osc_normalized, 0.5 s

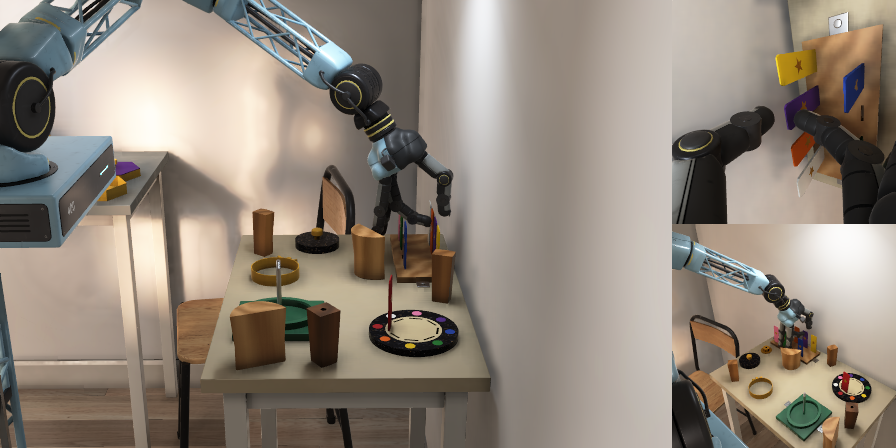R 761 292 917, 53 -15 -84, -81 22 -55, 19, tips 0 -22 176, 30 122 159, 0 20 178, -30 122 159. Camera 561 -1280 1462, 1 94 -34, 100 -1 -1

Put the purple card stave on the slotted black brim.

[-0.011, 0.004, -0.110, 0.000, 0.000, 0.000, 0.97, 0.000, 0.055, 0.000, 0.000, 0.000, 0.000, 0.000, -0.051, 0.000, 0.000, 0.000, 0.000]
